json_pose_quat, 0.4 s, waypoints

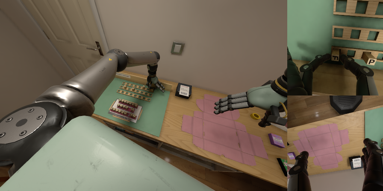R 436 -213 375, 0 0 -100, 0 100 0, 126, tips 0 -75 145, 23 74 147, 0 74 147, -23 74 147. L 673 236 56, 1 -8 -100, -14 99 -8, 21, tips 0 20 145, 23 -103 129, 0 -18 147, -23 -99 132. Base. Head 28 53. Camera 122 35 712, 53 28 -80, 47 -88 0
{"right": {"position": [0.436, -0.213, 0.375], "rotation": [0.001, 0.000, -1.000, 0.000], "gripper": 0.126, "thumb": [0.000, -0.075, 0.145], "index": [0.023, 0.074, 0.147], "middle": [0.000, 0.074, 0.147], "ring": [-0.023, 0.074, 0.147]}, "left": {"position": [0.673, 0.236, 0.056], "rotation": [0.000, -0.073, 0.996, -0.042], "gripper": 0.021, "thumb": [0.000, 0.020, 0.145], "index": [0.023, -0.103, 0.129], "middle": [0.000, -0.018, 0.147], "ring": [-0.023, -0.099, 0.132]}, "base": [0.000, 0.000, 0.000], "head": [0.488, 0.919]}

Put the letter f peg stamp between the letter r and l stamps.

{"right": {"position": [0.437, -0.213, 0.375]}, "left": {"position": [0.674, 0.236, 0.052], "rotation": [0.003, -0.073, 0.996, -0.042], "gripper": 0.000, "thumb": [0.000, 0.016, 0.145], "index": [0.023, -0.102, 0.129], "middle": [0.000, -0.012, 0.145], "ring": [-0.023, -0.103, 0.129]}, "base": [-0.001, 0.001, 0.000], "head": [0.480, 0.918]}
